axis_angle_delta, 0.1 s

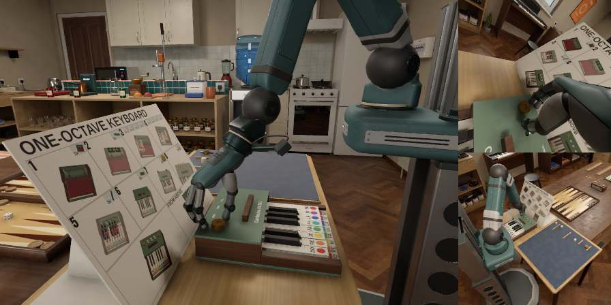R 374 394 70, 0 0 -100, 65 76 0, 32, tips 15 23 124, 24 71 126, 6 69 125. Base. Camera 163 828 341, 37 -89 -28, -93 -38 -1

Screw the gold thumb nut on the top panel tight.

position: 0.4 1.6 0.0; rotation: -0.07 0.01 1.00 1.1; gripper: 3.3; thumb: 0.0 0.0 0.0; index: 0.0 0.0 0.0; middle: 0.0 0.2 0.1
base: 0.0 0.0 0.0
